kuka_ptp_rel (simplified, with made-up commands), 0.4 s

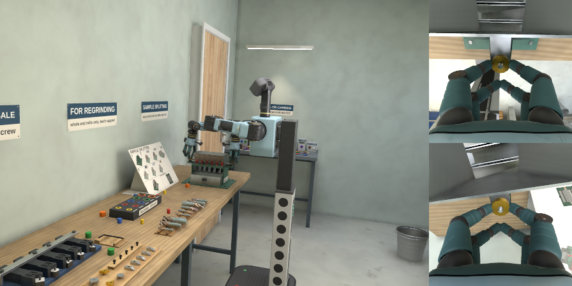R joints 81 23 -80 72 -107 88 146, 590 -112 166, 15 -2 -99, 13 99 0, 21, tips 18 -18 130, 19 19 130, -19 5 125, -19 -5 125. L joints 96 -6 -98 107 -87 80 22, 257 -110 163, 0 0 -100, 1 -100 0, 22, tips 19 19 130, 19 -19 130, -19 -5 126, -19 5 126. Torso joints 773. Base. Camera -285 2220 623, 28 -95 -14, -96 -29 5

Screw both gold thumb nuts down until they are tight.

R: PTP_REL {A1 -0.24, A2 -0.68, A3 0.53, A4 -0.93, A5 -0.70, A6 1.85, A7 12.15}
R: GRIP(6.0)
L: GRIP(6.4)
L: SET_index({index_x 0.0, index_y 0.0, index_z -1.0})
